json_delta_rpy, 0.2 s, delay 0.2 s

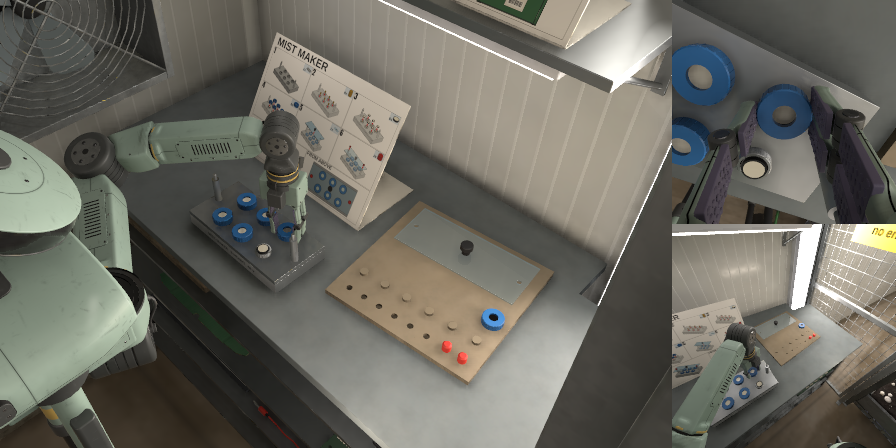R 649 55 66, 0 0 -100, 43 -90 0, 42. Camera 33 -721 1074, 49 50 -71, 71 -70 0

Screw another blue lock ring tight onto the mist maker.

{"arm": {"position": {"x": 0.0, "y": -0.1, "z": 0.0}, "rotation": {"roll": 0.4, "pitch": -0.1, "yaw": -23.1}, "grip": 0.31}}
